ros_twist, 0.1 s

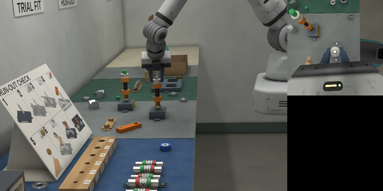R 546 94 159, 14 -48 -87, -96 -26 -1, 31. Camera 87 1788 514, 28 -93 -23, -96 -28 -5

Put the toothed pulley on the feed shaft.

twist: {linear: {x: 0.000, y: 0.000, z: 0.000}, angular: {x: 0.00, y: 0.00, z: 0.00}}
gripper: {position: 0.053}
